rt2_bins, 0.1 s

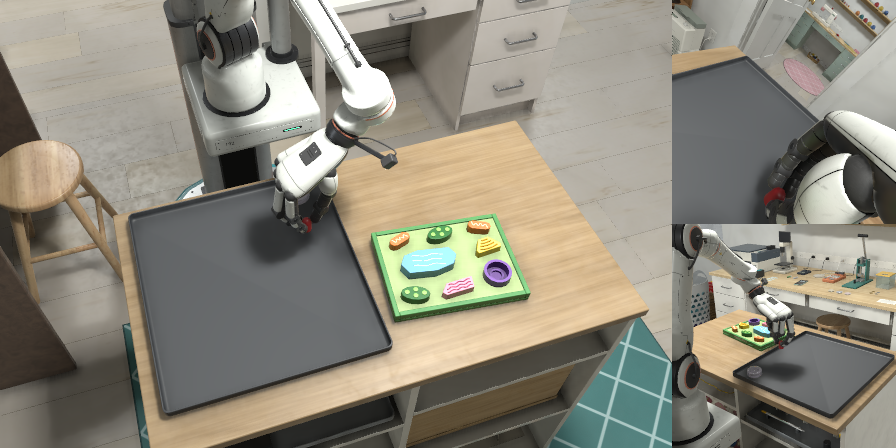R 542 29 961, -1 -3 -100, 12 -99 3, 12, tips 21 50 177, 34 83 179, 9 83 178, -14 58 87, -30 57 78. Base. Camera 1370 -208 2040, -58 21 -79, 33 94 0

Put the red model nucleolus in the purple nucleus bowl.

0 140 147 128 128 128 143 255 128 128 128 128 128 128 128 128 128 128 128 128 128 128 128 128 128 128
